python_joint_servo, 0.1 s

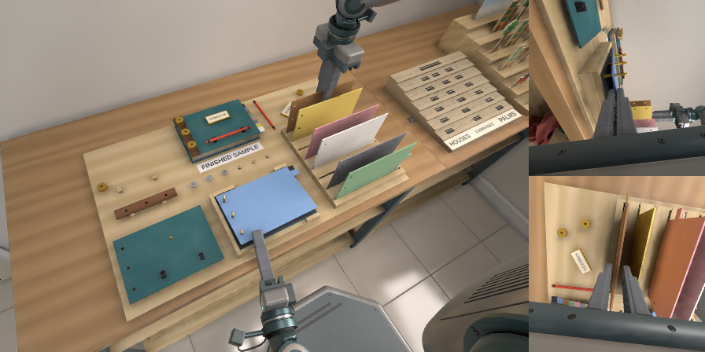R joints 100 27 -119 89 -80 66 -32, 658 -162 147, 0 0 -100, -100 1 0, 18. L joints 20 52 -101 127 -77 -77 18, 400 177 55, 96 -26 -10, 11 0 99, 2. Torso joints 790. Base. Camera 201 310 695, 45 -30 -84, -47 -88 6
right.servo_j([1.743, 0.470, -2.071, 1.556, -1.399, 1.157, -0.554])
right.gripper.move(0.018)
left.servo_j([0.342, 0.907, -1.759, 2.208, -1.336, -1.343, 0.309])
left.gripper.move(0.002)
torso.move(0.790)
base.move(0.000, 0.000, 0.000)

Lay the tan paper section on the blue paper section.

right.servo_j([1.742, 0.468, -2.077, 1.555, -1.401, 1.149, -0.553])
left.servo_j([0.342, 0.907, -1.760, 2.207, -1.335, -1.341, 0.315])
left.gripper.move(0.000)
